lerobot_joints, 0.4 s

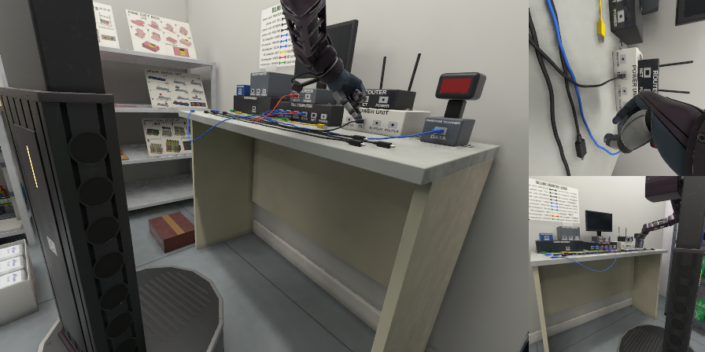R joints -20 55 -7 106 -6 -56 30, 369 -464 908, -1 -64 -77, 100 -2 0, 10, tips 13 23 104, 13 55 105, 5 37 62, -8 33 56, -18 32 50. Torso joints 812. Base. Camera -288 -626 939, 79 52 -31, 57 -82 6
{"j1.pos": -20.2, "j2.pos": 54.9, "j3.pos": -7.1, "j4.pos": 106.0, "j5.pos": -6.1, "j6.pos": -56.3, "j7.pos": 29.7, "grip.pos": 12, "thumb_x.pos": 12.9, "thumb_y.pos": 23.3, "thumb_z.pos": 104.2, "index_x.pos": 13.2, "index_y.pos": 55.2, "index_z.pos": 104.8, "middle_x.pos": 5.4, "middle_y.pos": 36.8, "middle_z.pos": 61.9, "ring_x.pos": -8.3, "ring_y.pos": 33.4, "ring_z.pos": 55.8, "little_x.pos": -17.6, "little_y.pos": 32.4, "little_z.pos": 50.3, "t1.pos": 811.9, "forward.pos": 0.0, "left.pos": 0.0, "turn_left.pos": 0.0}

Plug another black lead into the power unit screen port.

{"j1.pos": -16.8, "j2.pos": 46.7, "j3.pos": -6.0, "j4.pos": 103.6, "j5.pos": -11.3, "j6.pos": -69.0, "j7.pos": 34.1, "grip.pos": 12, "thumb_x.pos": 13.4, "thumb_y.pos": 23.6, "thumb_z.pos": 104.2, "index_x.pos": 12.8, "index_y.pos": 54.2, "index_z.pos": 105.0, "middle_x.pos": 5.3, "middle_y.pos": 37.1, "middle_z.pos": 61.7, "ring_x.pos": -8.3, "ring_y.pos": 33.4, "ring_z.pos": 55.7, "little_x.pos": -17.8, "little_y.pos": 32.8, "little_z.pos": 49.9, "t1.pos": 811.9, "forward.pos": 0.1, "left.pos": 0.0, "turn_left.pos": 0.0}
